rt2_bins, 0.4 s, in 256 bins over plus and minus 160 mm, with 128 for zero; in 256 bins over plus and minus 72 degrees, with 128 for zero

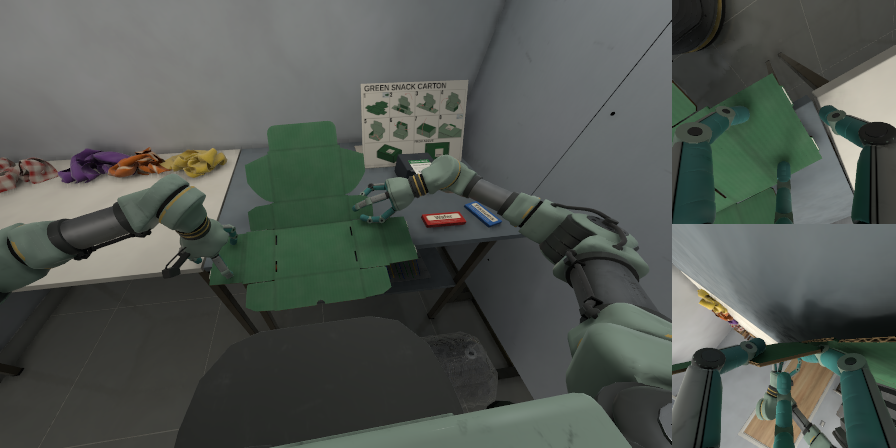R 571 -149 866, 15 85 -51, -98 7 -17, 44, tips 0 -32 147, 19 19 145, -26 15 146. L 480 240 823, 21 8 -97, -2 100 8, 89, tips 0 53 147, 45 -26 147, -46 -27 146. Base. Head -8 46. Camera 104 -12 1303, 69 -10 -72, -14 -99 0

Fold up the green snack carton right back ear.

0 115 122 116 108 76 175 174 128 130 127 132 126 128 128 128 128 130 128 124 128 146 128 93 128 128 128 129 128 127 128 128 128 128 128 128 128 128
